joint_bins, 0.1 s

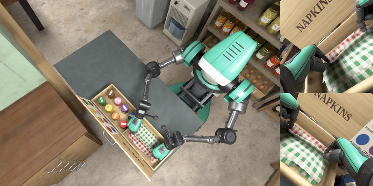R joints 88 25 -54 74 47 -63 30, 755 -87 43, 17 16 -97, 96 19 20, 0, tips 15 43 124, 16 57 125, 7 45 63, -10 43 56, -22 42 51. L joints 96 26 -66 74 45 -65 40, 757 93 42, 19 -2 -98, -97 12 -19, 0, tips 12 -36 124, 17 -48 125, 6 -45 63, -10 -43 56, -22 -42 51. Torso joints 113. Base. Camera 914 44 1264, -29 -24 -93, -73 68 5

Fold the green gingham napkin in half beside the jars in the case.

128 128 128 127 128 128 128 13 128 123 128 128 132 129 128 128 129 128 127 131 128 128 130 128 127 128 127 128 129 127 14 128 132 128 127 121 129 128 127 130 128 129 130 128 128 129 128 128 128 128
